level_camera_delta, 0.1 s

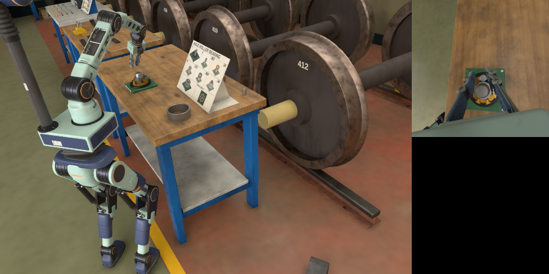R -527 741 2045, -34 86 37, 72 -1 69, 30. Base. Camera 1730, -5 55 84, 100 9 0

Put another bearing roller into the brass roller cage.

R500500500 B498499501
